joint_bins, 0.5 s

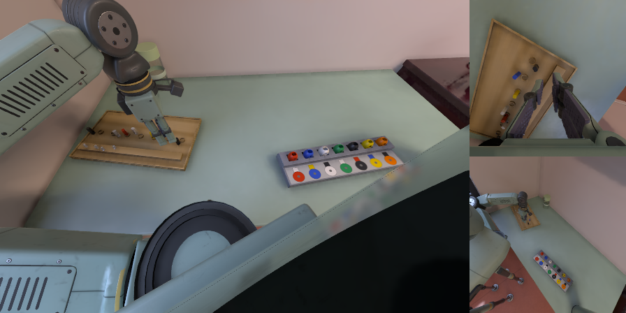R joints -69 106 62 125 60 102 32, 562 11 93, -1 0 -100, -100 9 0, 17. Torso joints 603. Base. Head -27 57. Camera 218 -31 428, 48 -24 -84, -45 -89 0

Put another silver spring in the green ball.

101 130 152 84 148 127 196 35 128 128 128 128 128 128
